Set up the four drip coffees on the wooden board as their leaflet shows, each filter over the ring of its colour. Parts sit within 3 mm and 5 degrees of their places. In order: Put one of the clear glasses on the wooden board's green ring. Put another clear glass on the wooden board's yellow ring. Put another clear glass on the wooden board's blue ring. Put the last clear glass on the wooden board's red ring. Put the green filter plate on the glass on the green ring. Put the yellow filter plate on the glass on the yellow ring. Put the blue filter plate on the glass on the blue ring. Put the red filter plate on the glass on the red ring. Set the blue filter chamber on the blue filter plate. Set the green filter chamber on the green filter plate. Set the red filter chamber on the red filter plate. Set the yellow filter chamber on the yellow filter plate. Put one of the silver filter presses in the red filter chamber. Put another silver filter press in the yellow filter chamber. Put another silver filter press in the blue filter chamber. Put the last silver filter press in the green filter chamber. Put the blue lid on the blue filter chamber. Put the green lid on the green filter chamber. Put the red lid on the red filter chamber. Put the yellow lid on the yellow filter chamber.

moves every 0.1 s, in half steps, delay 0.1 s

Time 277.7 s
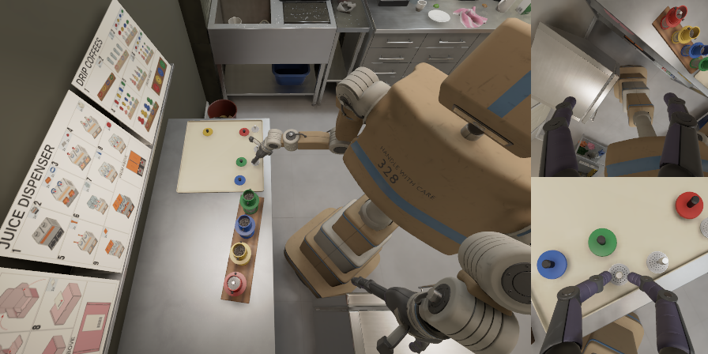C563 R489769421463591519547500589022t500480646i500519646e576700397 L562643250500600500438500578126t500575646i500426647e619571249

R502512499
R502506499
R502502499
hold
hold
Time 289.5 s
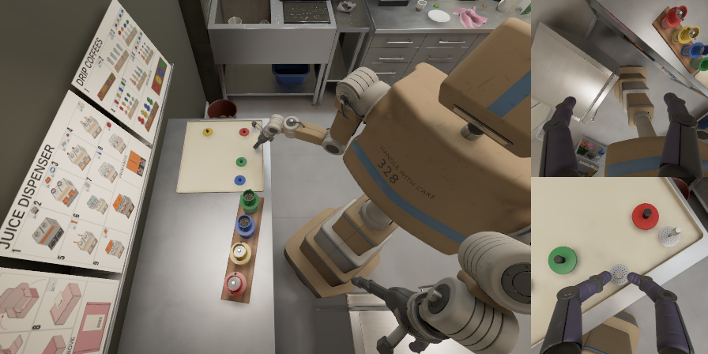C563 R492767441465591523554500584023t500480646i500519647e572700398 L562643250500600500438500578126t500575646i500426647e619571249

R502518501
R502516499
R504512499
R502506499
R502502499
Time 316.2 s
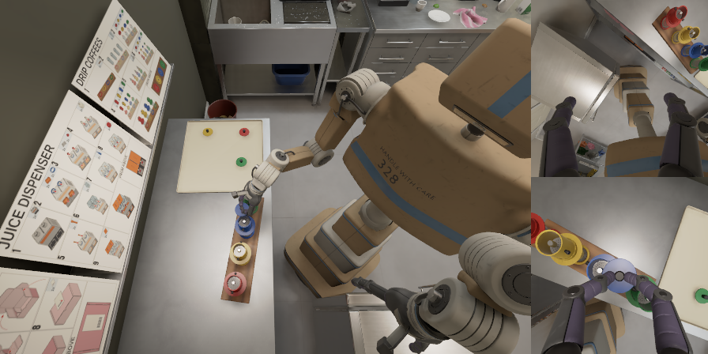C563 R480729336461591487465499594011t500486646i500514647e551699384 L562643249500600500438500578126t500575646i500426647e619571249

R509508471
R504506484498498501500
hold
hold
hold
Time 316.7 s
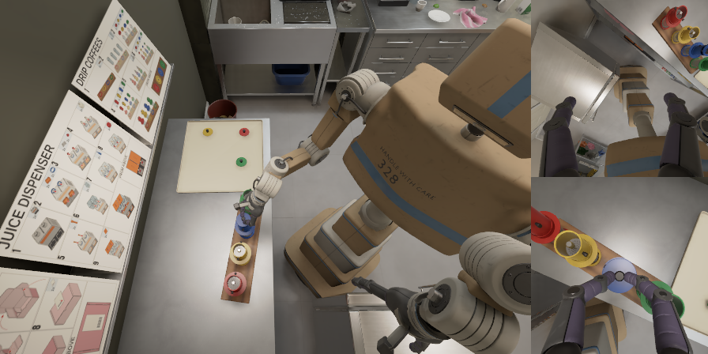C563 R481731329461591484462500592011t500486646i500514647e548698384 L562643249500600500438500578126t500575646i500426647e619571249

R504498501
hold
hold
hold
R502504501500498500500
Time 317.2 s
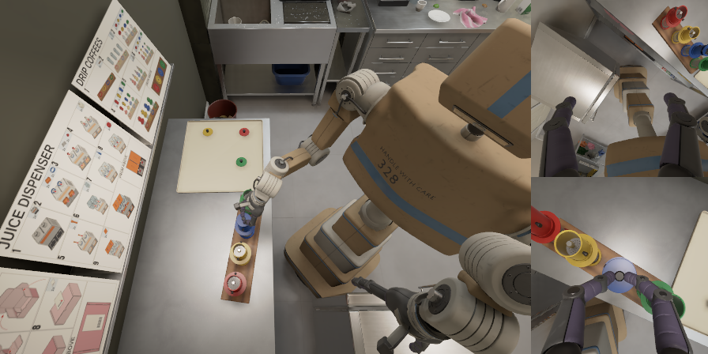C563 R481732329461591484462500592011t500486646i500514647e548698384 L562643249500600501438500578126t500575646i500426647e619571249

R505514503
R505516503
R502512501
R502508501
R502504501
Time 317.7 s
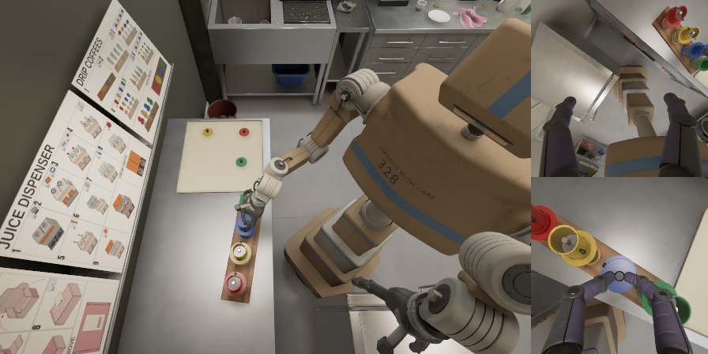C563 R482735329461591484461500592011t500486646i500514647e548698387 L562643250500600500438500578126t500575646i500426647e619571249

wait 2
Rt500504498i500493497
R502496499t500501499i500498499
Rt500499500i500501500
Rt500497500i500503500
Rt500495500i500505500
Rt500495500i500505500
Rt500497500i500503500
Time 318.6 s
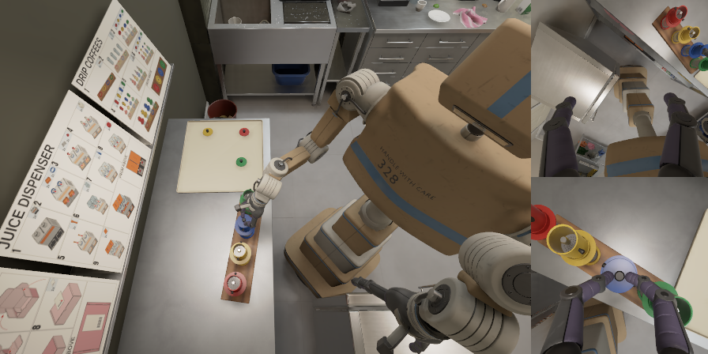C563 R481736329461591484461500592018t500482646i500517647e547698387 L562643249500600501438500578126t500575646i500426647e619571249

hold
hold
R502482501t500499500i500501500
R503466503
R500454515500502500500
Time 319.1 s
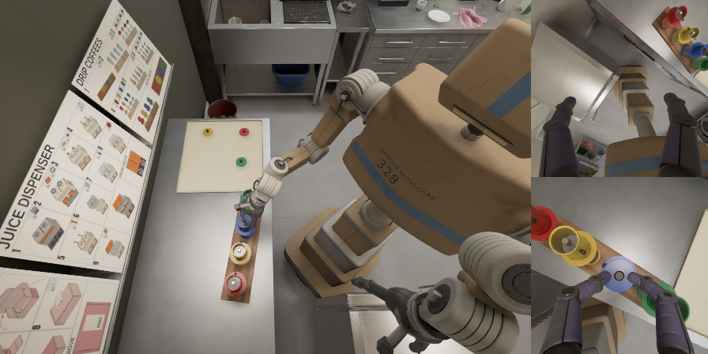C563 R481734329461591483461500592024t500479646i500520647e548698386 L562643250500600500438500578126t500575646i500426647e619571249

R496452532500506500500
R491474560501508502500
R486498587501512502500
R483508600500514500500
R485512599502514499500
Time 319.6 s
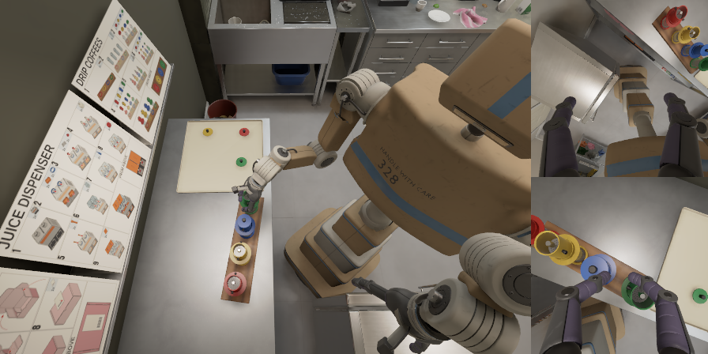C563 R479728345460590486468501595025t500479646i500521647e555699382 L562643249500600501438500578126t500575646i500426647e619571249

R487514597502516501500e518502506
R488512594501516502500e513502503
R488512596501518502500e509502504
R489512598502520501500e502502508
R488514596502520499500e495500514
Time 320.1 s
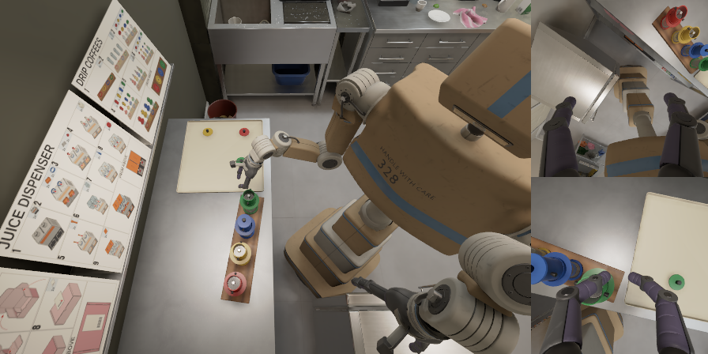C563 R475733371458590492482501598025t500479646i500521647e562700381 L562643249500600501438500578126t500575646i500426647e619571249

R490516594502520499500e493500519
R491520598502522501500
R492526595502522501500
R493532591502522499500
R495538588500522500500
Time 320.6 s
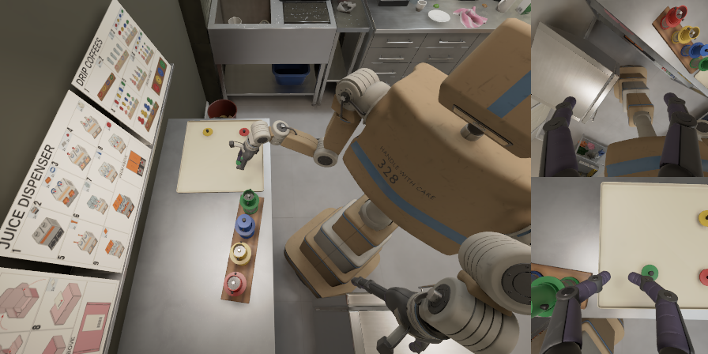C563 R472740398458591501502500600025t500479646i500521647e561700384 L562643250500600501438500578126t500575646i500426647e619571249

R499548581501522502500
R501558572502520501500
R501566558502516501500
R503568543500512500500e502496547
R503562526e499496533
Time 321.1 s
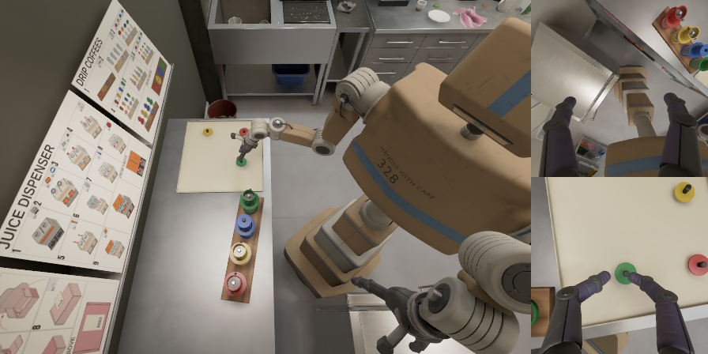C563 R471757417459591508520500598025t500479646i500521647e560700397 L562643250500600500438500578126t500575646i500426647e619571249

R504552514501504502500
R503536505
R505522503
hold
R504500499
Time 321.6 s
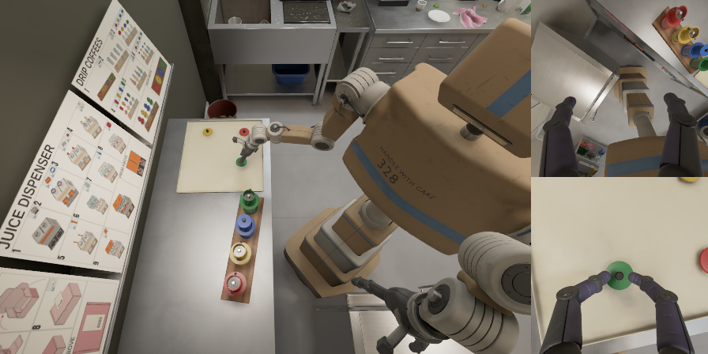C563 R471768421459591509522500597025t500479646i500521647e560699402 L562643250500600500438500578126t500575646i500426647e619571249

hold
hold
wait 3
R502506499
R502514499502500499500
R502518499
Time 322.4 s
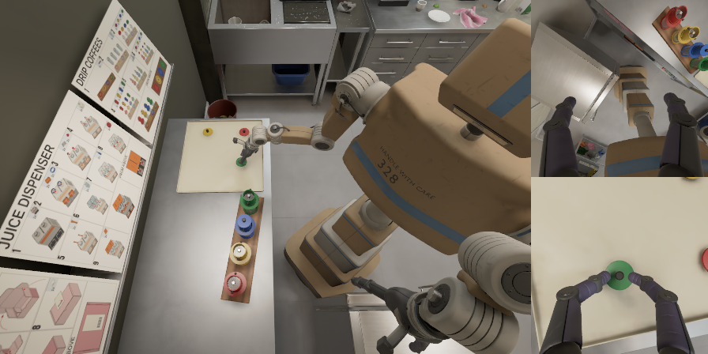C563 R471770420459591509522500597025t500479646i500521647e560699402 L562643250500600500438500578126t500575646i500426647e619571249

R504518501500500500500
R502514501
R502510499
R502506499
R502502499
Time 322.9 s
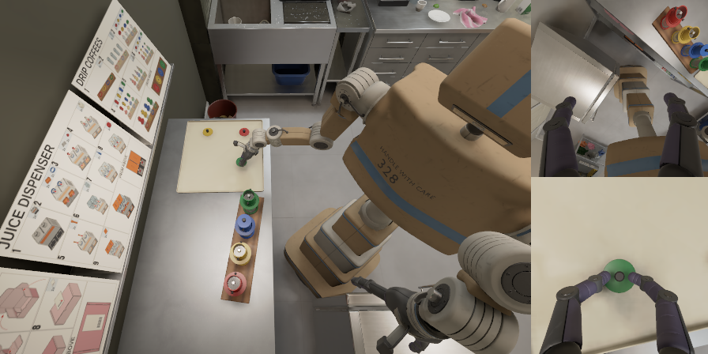C563 R471774421459591510522500597025t500479646i500521647e558699402 L562643250500600500438500578126t500575646i500426647e619571249

R502500499
hold
hold
Rt500505500i500494500
hold
Rt500505500i500494500
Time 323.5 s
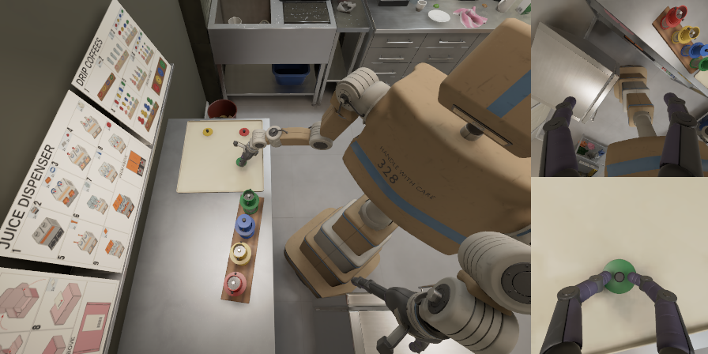C563 R471775421459591510522500597020t500481646i500518647e558699402 L562643250500600500438500578126t500575646i500426647e619571249

Rt500505500i500494500
Rt500505500i500494500
Rt500502499i500496498
Rt500504498i500492496
Rt500505497i500491495
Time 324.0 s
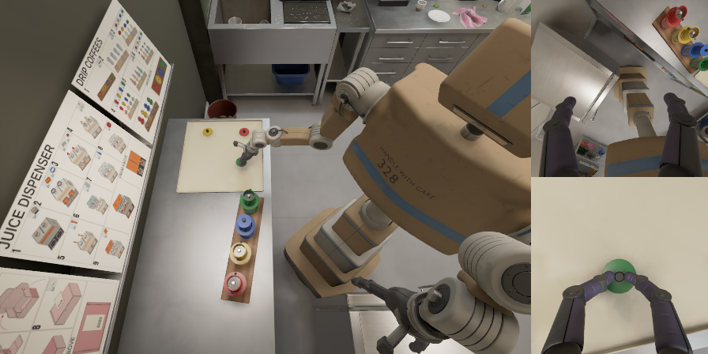C563 R471775421459591510522500597013t500485647i500514647e558699402 L562643250500600500438500578126t500575646i500426647e619571249

Rt500507498i500491497
hold
hold
hold
hold
R504482499
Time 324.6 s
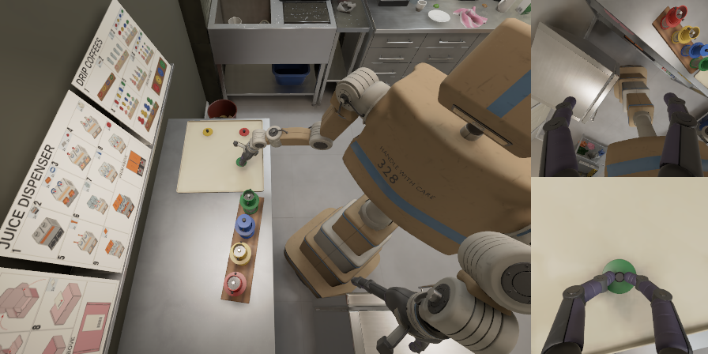C563 R471775421459591510522500597011t500486646i500514647e558699402 L562643250500600500438500578126t500575646i500426647e619571249

R503466497
R504450491500498500500
R503436479500496500500
R505424457500494500500e517502485
R508422438500492500500
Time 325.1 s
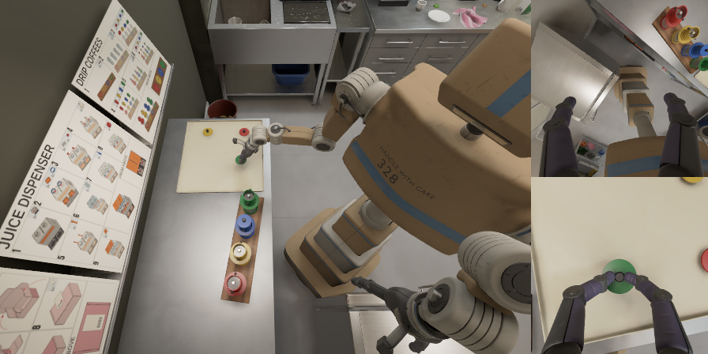C563 R471765418459591509521500598011t500486646i500514647e561700400 L562643250500600500438500578126t500575646i500426647e619571249

R511428425500488500500
R510432414500486500500
R514438411500486500500
R517444410498486501500
R520446412498486501500
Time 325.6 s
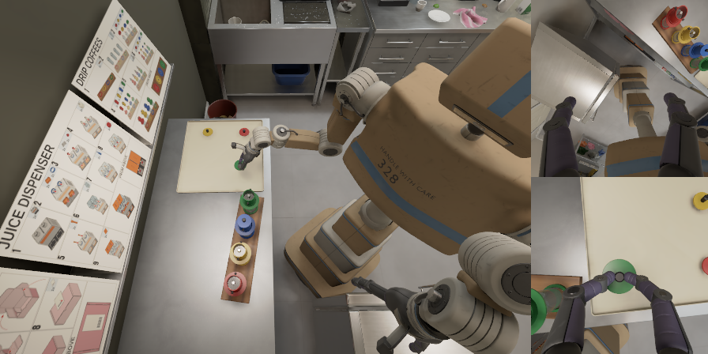C563 R473746397457590505510499599011t500486646i500514647e566700395 L562643249500600500438500578126t500575646i500426647e619571249

R524446411500486500500
R526444410500484500500
R528444412499484498500e482502486
R529452414499484498500e480502479
R530462418499484498500e479500483
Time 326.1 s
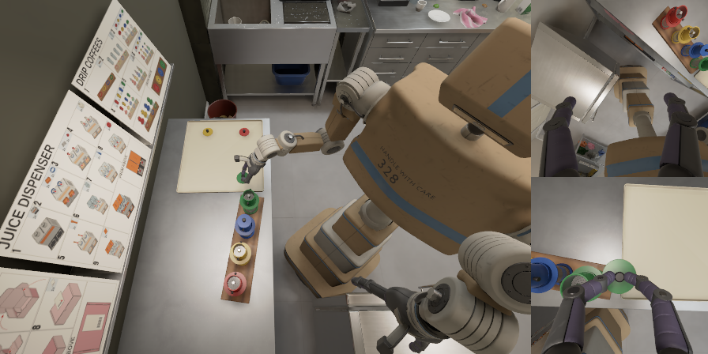C563 R479732373457590499497499600011t500486646i500514647e565700397 L562643250500600500438500578126t500575646i500426647e619571249

R527484431498486499500
R520506449498490499500
R513518472
R508518490
R505510497
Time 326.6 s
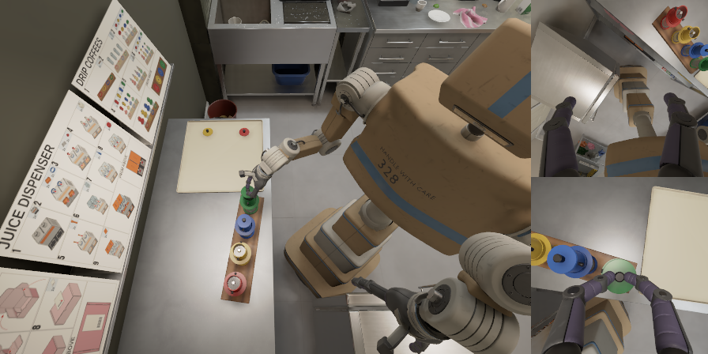C563 R485730357458590495487499599011t500486646i500514647e561700398 L562643249500600501438500578126t500575646i500426647e619571249

R504502499
hold
hold
hold
hold
